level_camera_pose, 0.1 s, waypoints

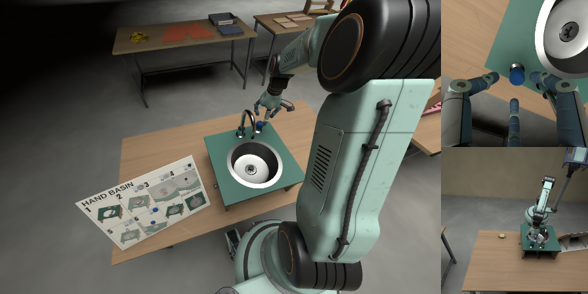R 212 504 518, 0 100 5, -96 1 -28, 60, tips 0 -38 146, 33 19 146, -33 19 146. Base. Camera 784, 0 83 56, 100 0 0
R553626379500600505404501472060t500500500i500500500m500500500 B500500500

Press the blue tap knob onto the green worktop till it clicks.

R561616377500597525404507473059t500501500m501500500
